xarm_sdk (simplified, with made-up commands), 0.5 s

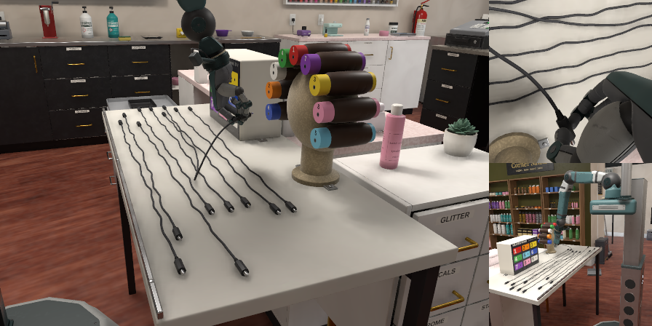R 604 -179 125, 61 -59 -53, -11 60 -79, 1, tips 24 34 106, 19 55 109, 7 45 62. Camera 254 -1036 370, 34 87 -36, 93 -36 2
arm.set_servo_cartesian([604.4, -179.3, 124.6, -123.8, 17.4, -145.5])
arm.set_gripper_position(9)
arm.move_thumb(23.5, 33.8, 106.1)
arm.move_index(18.5, 54.8, 108.7)
arm.move_middle(6.6, 44.7, 62.3)

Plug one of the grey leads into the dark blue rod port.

arm.set_servo_cartesian([597.5, -179.7, 124.4, -123.9, 17.3, -145.6])
arm.set_gripper_position(0)
arm.move_thumb(21.8, 43.8, 100.3)
arm.move_index(21.6, 42.8, 101.7)
arm.move_middle(6.5, 44.7, 62.5)
